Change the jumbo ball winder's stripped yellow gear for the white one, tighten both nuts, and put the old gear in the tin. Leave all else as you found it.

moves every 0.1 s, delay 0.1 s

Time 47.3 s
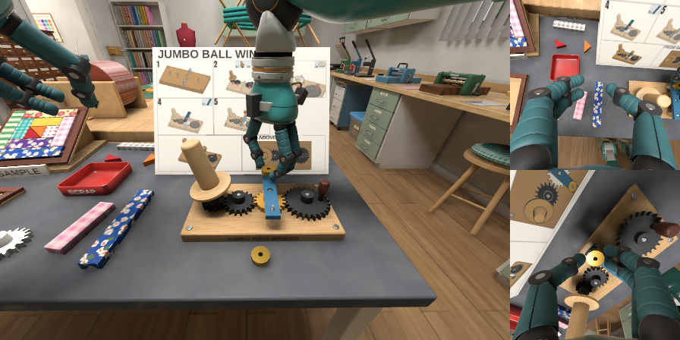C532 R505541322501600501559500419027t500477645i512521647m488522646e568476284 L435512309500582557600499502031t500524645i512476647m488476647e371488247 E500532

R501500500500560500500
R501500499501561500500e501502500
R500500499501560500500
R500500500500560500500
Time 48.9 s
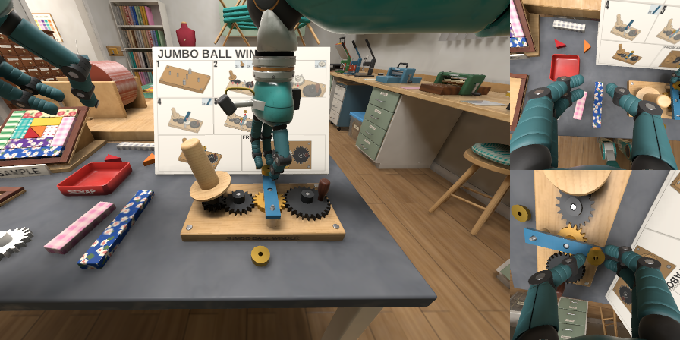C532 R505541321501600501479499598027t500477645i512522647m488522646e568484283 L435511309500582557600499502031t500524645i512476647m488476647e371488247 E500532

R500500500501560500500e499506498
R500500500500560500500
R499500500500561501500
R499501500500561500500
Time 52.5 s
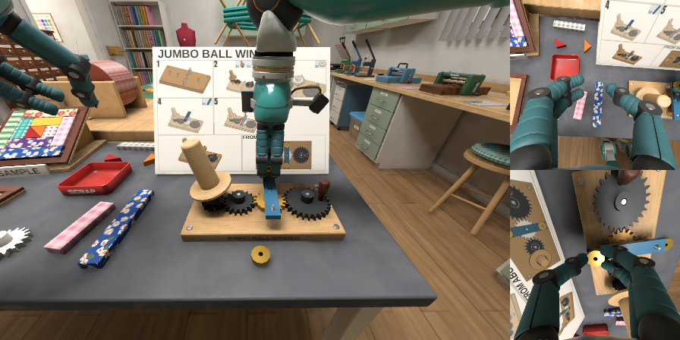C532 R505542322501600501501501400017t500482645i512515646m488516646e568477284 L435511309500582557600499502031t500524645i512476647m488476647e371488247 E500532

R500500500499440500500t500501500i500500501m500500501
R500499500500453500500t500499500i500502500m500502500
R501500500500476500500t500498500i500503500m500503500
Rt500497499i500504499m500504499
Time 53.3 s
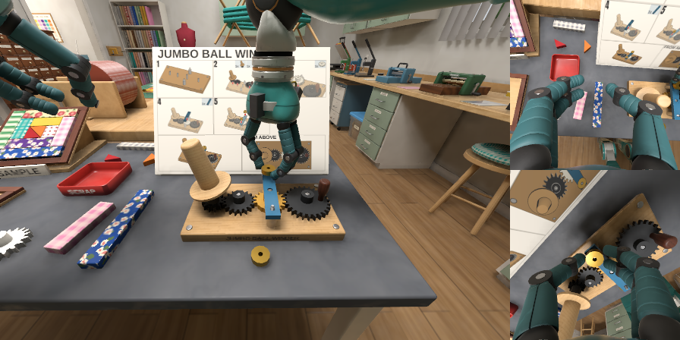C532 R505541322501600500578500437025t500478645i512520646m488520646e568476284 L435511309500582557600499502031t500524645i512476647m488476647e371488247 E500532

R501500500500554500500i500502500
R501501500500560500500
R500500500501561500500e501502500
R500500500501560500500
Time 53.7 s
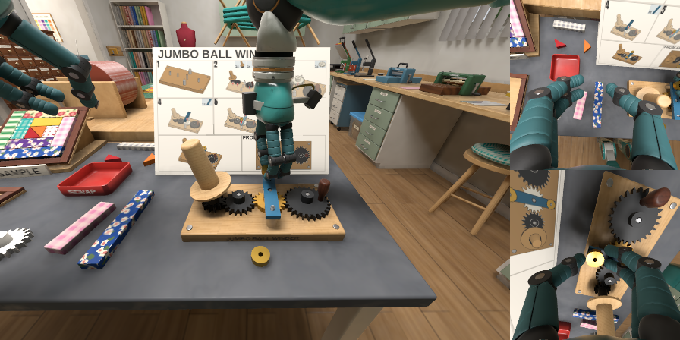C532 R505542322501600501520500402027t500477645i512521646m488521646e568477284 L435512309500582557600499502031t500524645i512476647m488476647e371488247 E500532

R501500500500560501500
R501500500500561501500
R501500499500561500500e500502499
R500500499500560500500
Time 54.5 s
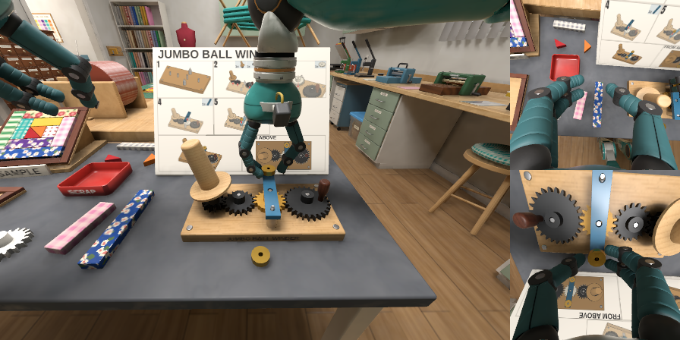C532 R505542321501600500400501501027t500477645i512522646m488522646e569481283 L435512309500582557600499502031t500524645i512476647m488476647e371488247 E500532

R500500500500561500500
R500500499500561501500
R500500500500560500500e500505499
R499500500501560500500
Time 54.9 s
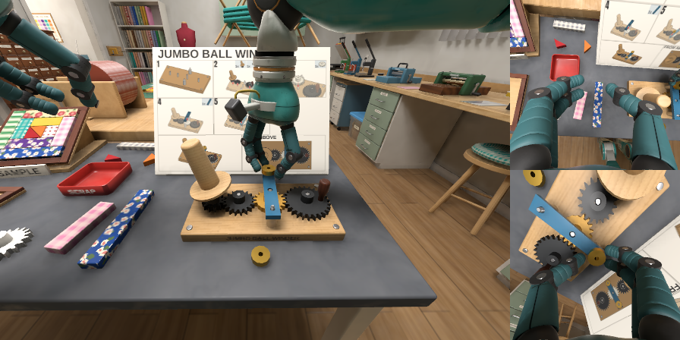C532 R505542321500600501439500579027t500477646i512522646m488522646e569483283 L435511309500582558600499502031t500524645i512476647m488476647e371488247 E500532

R499500500501561500500
R499500499500561500500
R499500500500560501500e498506498
R499500501500560500500
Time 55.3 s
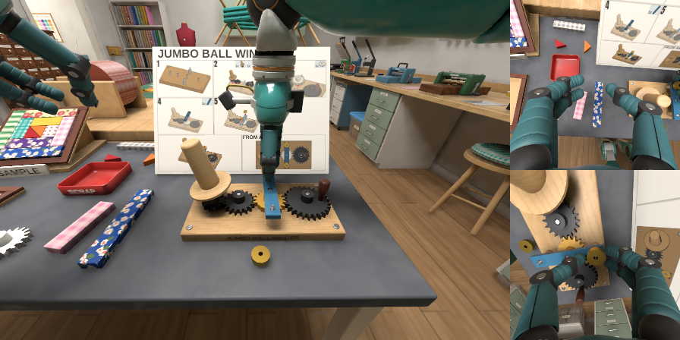C532 R505541321501600501523499597027t500477646i512522646m488522646e568486282 L435511309500582558600499502031t500524645i512476647m488476647e371488247 E500532

R500500501501561500500
R500502500500560500500
R499500501500560500500t500506500i500496501m500496501e498507498
R499500501500560500500
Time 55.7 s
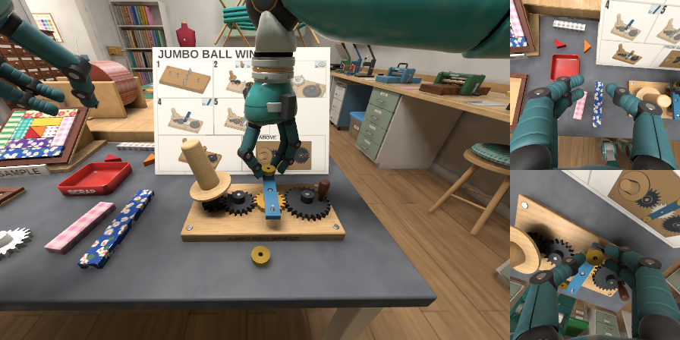C532 R505542321501600501590499543027t500477646i512522646m488522646e567490281 L435512309500582557600499502031t500524645i512476647m488476647e371488247 E500532

R500499500501547500500t500506500i500495500m500495500
R500500500501523500500t500500499i500494500m500494500
Rt500499499i500499499m500494499
Rt500503499i500498499m500499499
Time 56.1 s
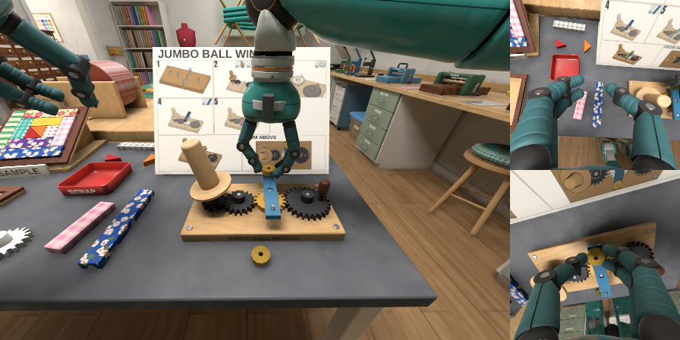C532 R505542321501600501598500480020t500481646i512518647m488517647e566492280 L435511309500582557600499502031t500524645i512476647m488476647e371488247 E500532

Rt500509498i500496499m500498499
R500500500500487500500t500512497i500494498m500496498
R500500499500463500500t500510497m500494498
R501500499499446500500i500493498
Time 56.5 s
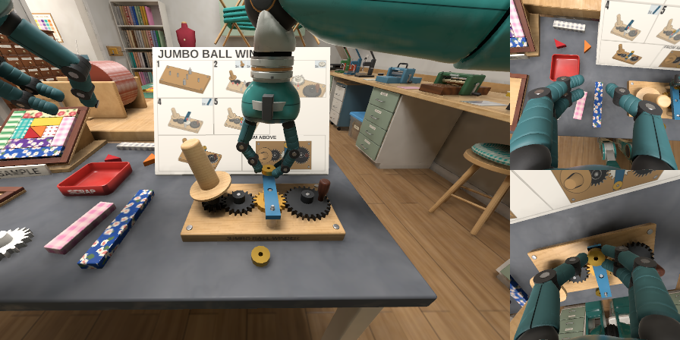C532 R504542322501600501599500487018t500482646i512517647m488516647e566492280 L435511309500582558600499502031t500524645i512476647m488476647e371488247 E500532

R501500499499440499500t500510497m500493498e504488504
R501500499500439499500t500511496i500492497m500492497
R501500500500440500500t500512495i500491497
R502500500499440500500m500492497
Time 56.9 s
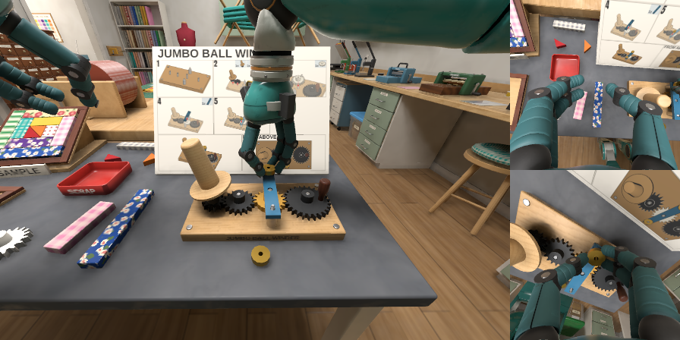C532 R504542321501600501576499565017t500483646i512517647m488516646e567488282 L435511309500582557600499502031t500524645i512476647m488476647e371488247 E500532

R502500500499440500500
R502500500500440500500t500511496e503490501
R501500500500440500500
R501500500500440500500
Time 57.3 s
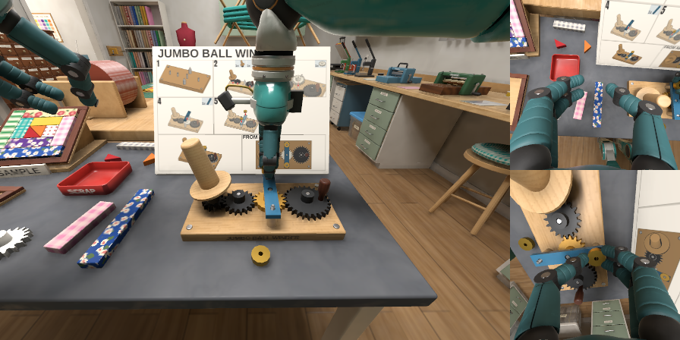C532 R505541321501600501497499600016t500483645i512517647m488516646e568484282 L435511309500582558600499502031t500524645i512476647m488476647e371487247 E500532

R501500500499440500500
R501500501500439500500
R501500501500439500500
R501500500500439499500e500492502
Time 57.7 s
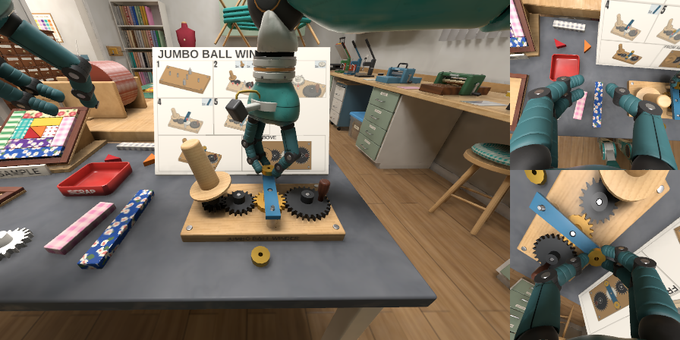C532 R505542321500600501421500561016t500483646i512517647m488516646e569482283 L435512309500582557600499502031t500524645i512476647m488476647e371488247 E500532

R500500500500440499500
R500500500500440500500
R500500500499440500500
R500500500499439499500
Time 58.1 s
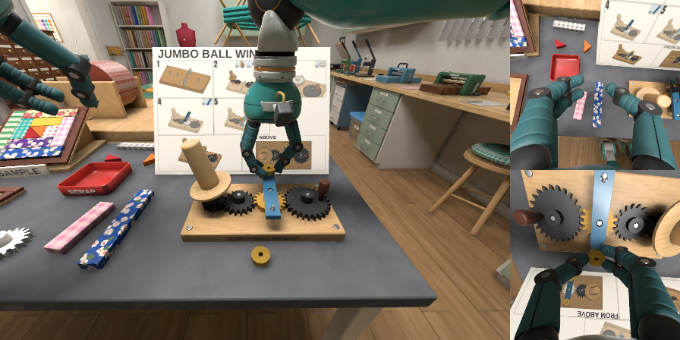C532 R505542322500600501403500477016t500483645i512517647m488516646e569480283 L435511309500582557600499502031t500524645i512476647m488476647e371488247 E500532

R500500500500439499500e498493502
R500500499500439500500
R500500499500440500500
R500501499499440499500
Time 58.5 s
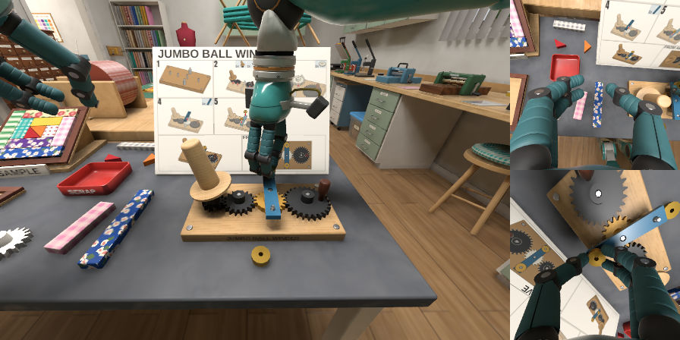C532 R505541322500600501458501409016t500483646i512516647m488516646e569477284 L435511309500582557600499502031t500524645i512476647m488476647e371488247 E500532

R500501499499439499500
R500500499500439500500t500506498i500496499m500496499
R501500499500439500500t500501500i500500501m500501500e501494501
R501500499500453500500t500499500i500502500m500502500
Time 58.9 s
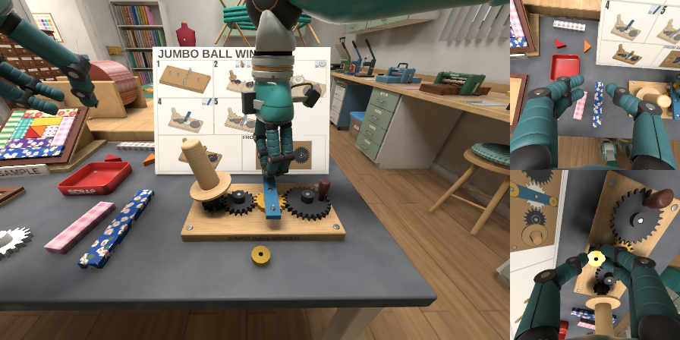C532 R505541322500600501544501410017t500482646i512516647m488516646e568476284 L435511309500582558600499502031t500524645i512476647m488476647e371488247 E500532

R501500499500477500500t500498500i500503500m500503500
Rt500497499i500504499m500504500
Rt500497499i500504500m500504500
Ri500503500
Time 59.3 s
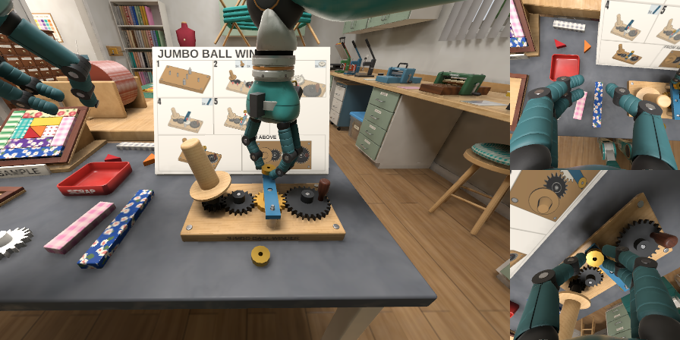C532 R505541322500600501578501437023t500479646i512519647m488519646e568475284 L435511309500582557600499502031t500524645i512476647m488476647e371488247 E500532

Rm500501500
R500500500500513500500
R500500501500537500500
R500500501500554500500
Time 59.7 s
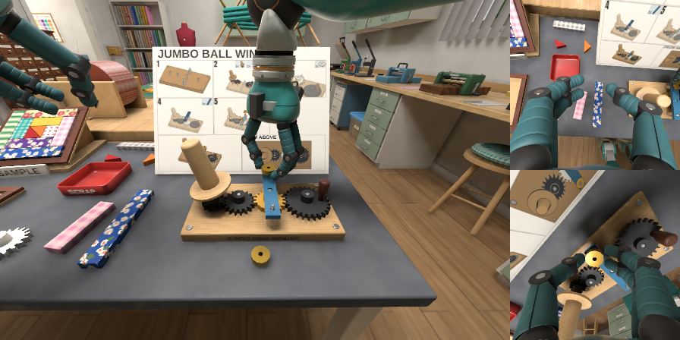C532 R505541322500600501573501431028t500477645i512522647m488521646e568475284 L435511309500582558600499502031t500524645i512476647m488476647e371488247 E500532

R500500500500560500500e499501500
R500500500500560500500
R501500500500560500500m500501500
R501500500500560500500
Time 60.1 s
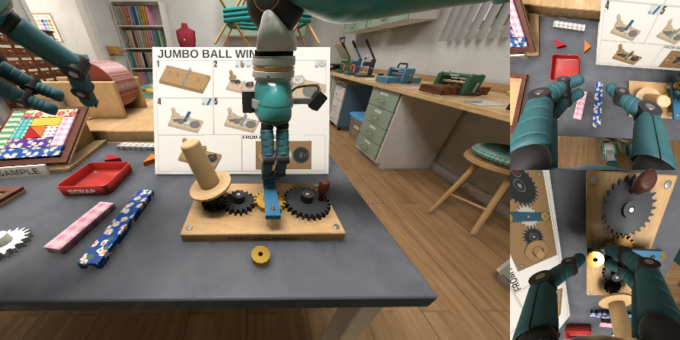C532 R505541322500600501498501400028t500477645i512522647m488521646e568476284 L435511309500582558600499502031t500524645i512476647m488476647e371488247 E500532

R500500499501560500500
R500500499501560500500e500502499
R500501499500560500500
R500500500500560500500
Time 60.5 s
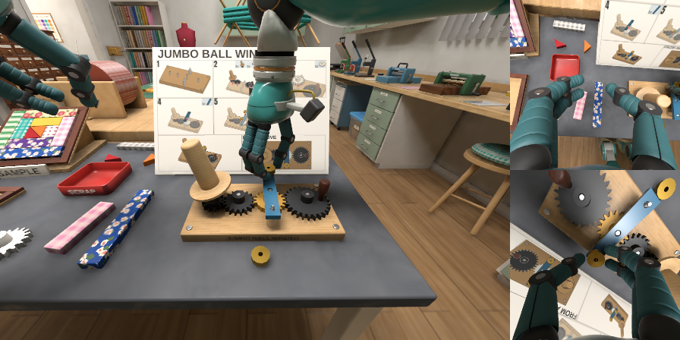C532 R505542321501600501421501439028t500477645i512522647m488522646e569478284 L435511309500582557600499502031t500524645i512476647m488476647e371488247 E500532

R500501499500560500500
R500500500501560500500e502504500
R500500500501561501500
R500499500500561501500
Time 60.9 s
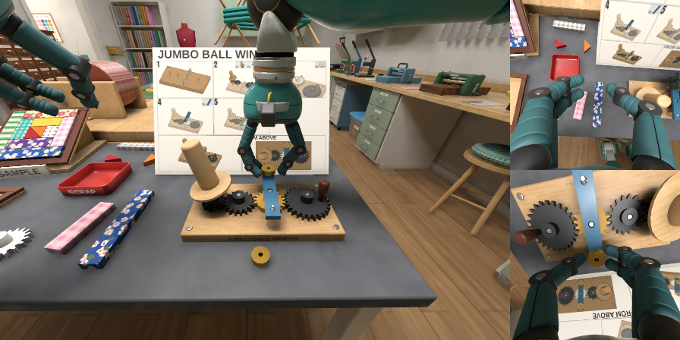C532 R505542321501600501403501523028t500477645i512522647m488522646e568481283 L435512309500582557600499502031t500524645i512476647m488476647e371488247 E500532

R500499500500560500500
R499501499500560500500e498504499
R499501499500560500500
R499499500501560500500
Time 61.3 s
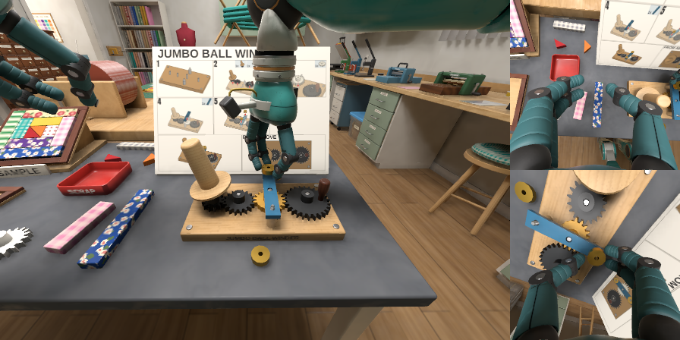C532 R505542321501600501457500590028t500477645i512522647m488522646e568483283 L435511309500582558600499502031t500524645i512476647m488476647e371488247 E500532

R499500500500561500500
R499500500500561500500
R500500500500560500500e499506498
R500500501501560500500
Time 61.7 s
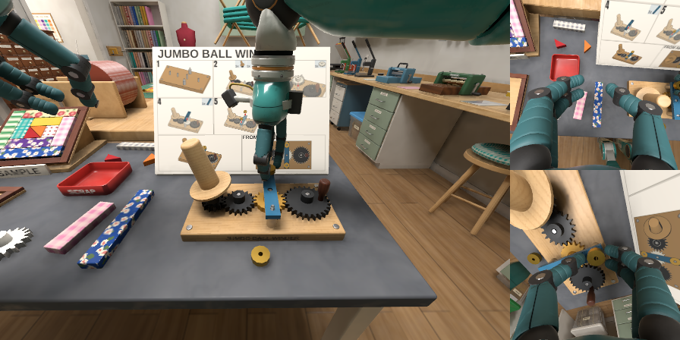C532 R505541321501600500543499590028t500477645i512522647m488522646e567487282 L435511309500582557600499502031t500524645i512476647m488476647e371488247 E500532

R500500501501560500500
R499501500500561500500t500505500i500495500m500495500e498508498
R499500501500560500500
R500500501501547500500t500505500i500495500m500495500
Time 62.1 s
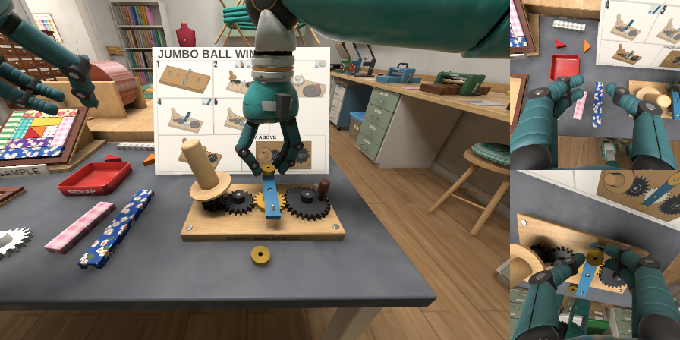C532 R505542321501600501597499523026t500478645i512521647m488522646e567490281 L435511309500582557600499502031t500524645i512476647m488476647e371488247 E500532

R500500500501523500500t500502500i500495500m500495500
R500500500500506500500t500500499i500499500m500495500
Rm500498500
Rt500506498i500496498m500498499
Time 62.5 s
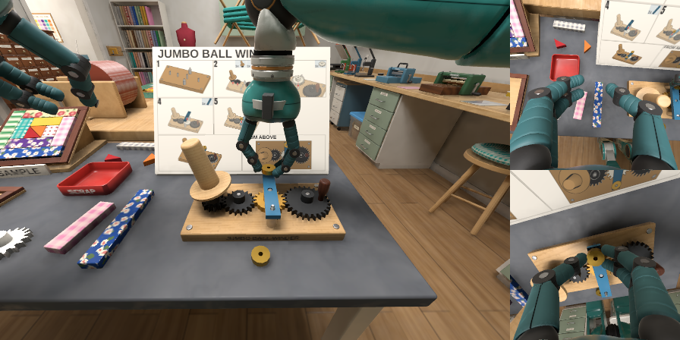C532 R505541322501600501598499480020t500480646i512517647m488516647e566491281 L435511309500582558600499502031t500524645i512476647m488476647e371488247 E500532

R500500500500486500500t500510497i500493497m500496498
R500500499500463500500
R500500499500446500500i500494498m500496498
R501500499500440500500e504489503
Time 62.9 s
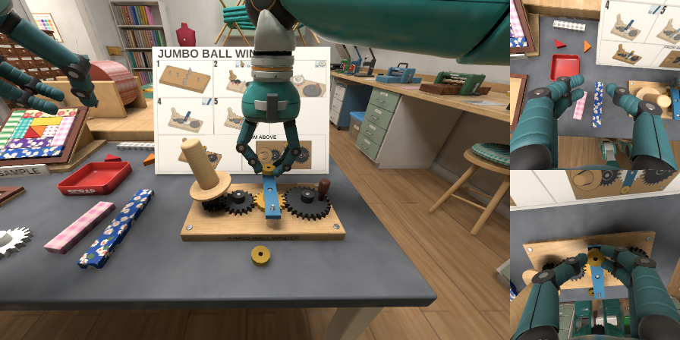C532 R505542321501600501600499505017t500481645i512516646m488515646e566491281 L435511309500582557600499502031t500524645i512476647m488476647e371488247 E500532

R501500499500440500500t500509497i500493498m500494498
R501500499499440500500t500510497i500492498
R501500499499439500500t500511497m500493498
R502500499500440500500i500491497
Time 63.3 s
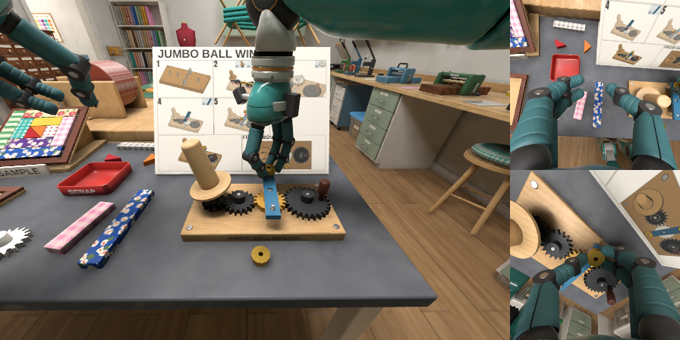C532 R505542321500600501559499580017t500482645i512516647m488516646e567487282 L435511309500582558600499502031t500524645i512476647m488476647e371488247 E500532

R502500500500440499500e503490502
R502500500500440499500m500492497
R502500500500439500500
R502500500499440500500
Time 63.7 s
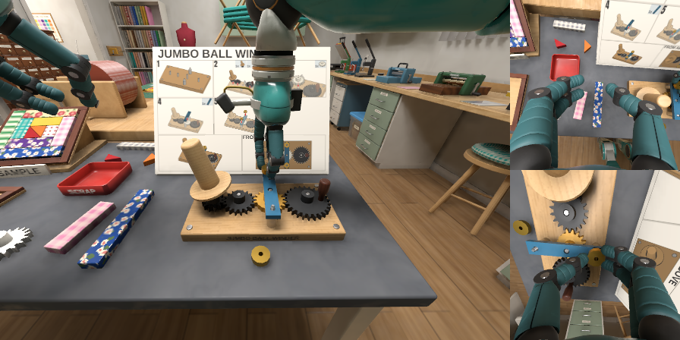C532 R505541321501600501475499597017t500483645i512517647m488516646e568483283 L435511309500582557600499502031t500524645i512476647m488476647e371488247 E500532

R501500500499440499500
R501501501500439499500
R501501501500439500500e501492501
R501500500500440500500
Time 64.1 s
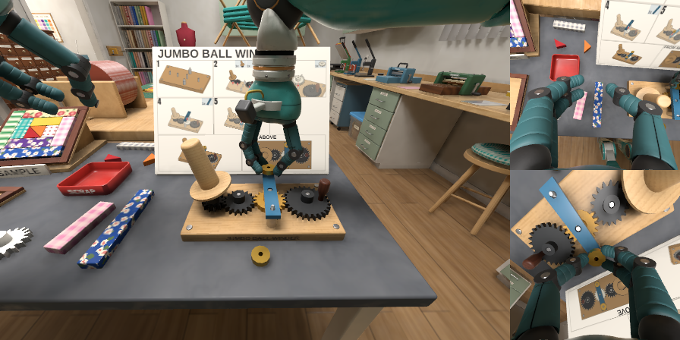C532 R505541321501600501409500541016t500483645i512516647m488516646e569481283 L435511309500582558600499502031t500524645i512476647m488476647e371488247 E500532

R501500500500440499500
R500501500499440499500
R500501500499440500500
R500500500499439500500
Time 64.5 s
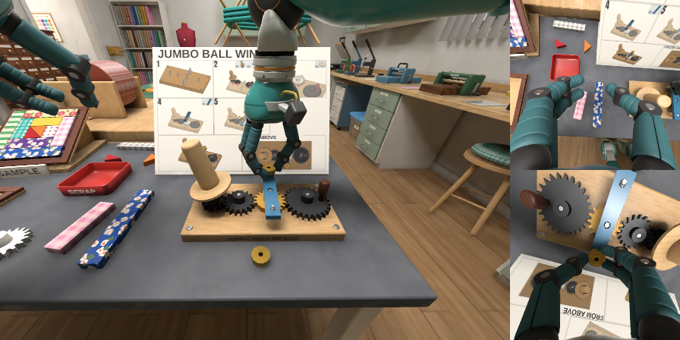C532 R505541322501600501411501455016t500483645i512516647m488516646e569479284 L435512309500582557600499502031t500524645i512476647m488476647e371488247 E500532

R500500500500439500500e499494501
R500501499500439500500
R500500499500440499500
R500501499500440499500
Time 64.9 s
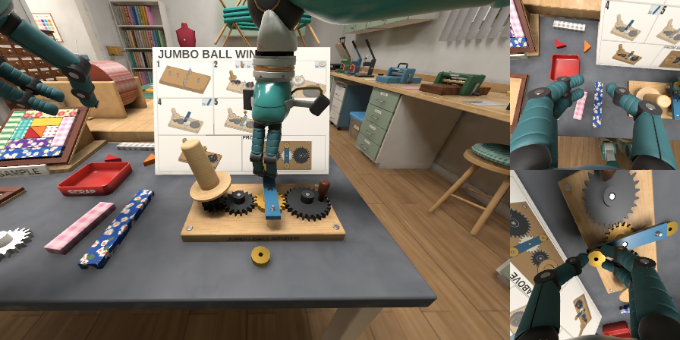C532 R505541322500600501480501402016t500483646i512516646m488516646e568477284 L435511309500582558600499502031t500524645i512476647m488476647e371488247 E500532

R500501499499440500500t500505498i500496499m500496499
R500500499499439500500t500501500i500501500m500501500
R500500499500452500500t500499500i500502500m500502500e500495501
R500500499500476500500t500498500i500503500m500503500
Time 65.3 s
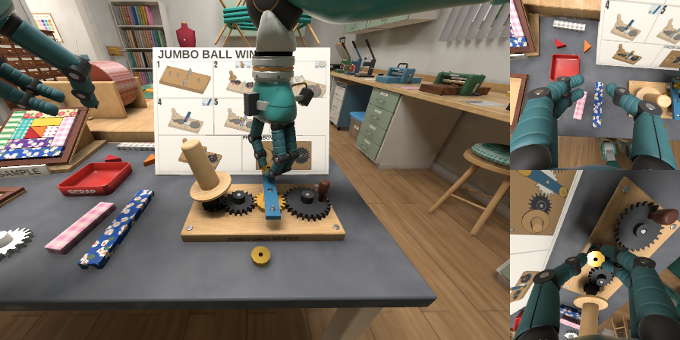C532 R505541322500600501563500422018t500481646i512516646m488516646e568476284 L435512309500582557600499502031t500524645i512476647m488476647e371488247 E500532

Rt500497499i500504500m500504500
Ri500504500m500504500
R500500500t500498500m500502500
R500500500500512500500m500501500
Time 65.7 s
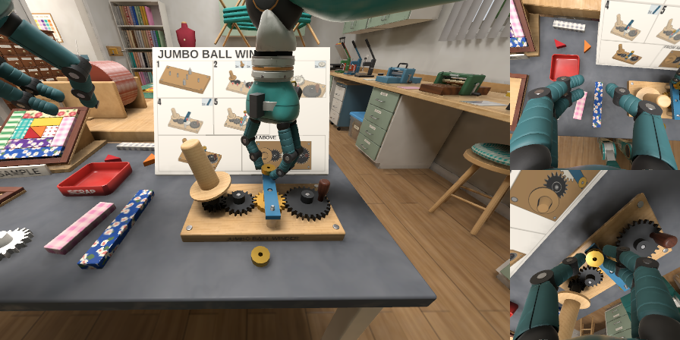C532 R505541322500600501578500437025t500478645i512520647m488520646e568475284 L435511309500582557600499502031t500524645i512476647m488476647e371488247 E500532

R500500501500534500500t500499500i500501500m500501500
R501500501501549500500
R501500500501554500500
R500500500500555500500e500501500
